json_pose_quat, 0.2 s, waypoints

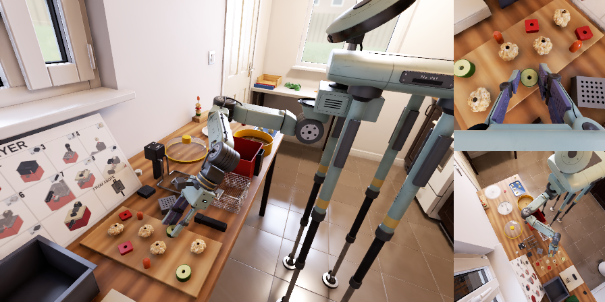R 527 544 41, 38 50 -78, 80 -60 0, 35. Base. Camera 248 925 546, 29 -83 -48, -93 -37 7
{"arm": {"position": [0.527, 0.544, 0.041], "rotation": [0.147, -0.845, -0.420, -0.297], "gripper": 0.035}, "base": [0.000, 0.000, 0.000]}

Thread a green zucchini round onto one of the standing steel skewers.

{"arm": {"position": [0.534, 0.525, 0.091], "rotation": [0.146, -0.846, -0.420, -0.295], "gripper": 0.033}, "base": [0.000, 0.000, 0.001]}
